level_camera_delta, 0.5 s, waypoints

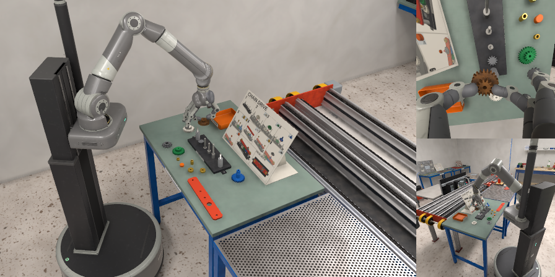R -25 1208 1771, 0 100 0, -96 0 -27, 26, tips 0 -27 158, 30 95 176, 0 22 160, -30 94 176. Base. Camera 1352, 0 60 80, 100 0 0

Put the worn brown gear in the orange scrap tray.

R558532602500487500485t500506497i500499500m500489495r500500500 B500500500
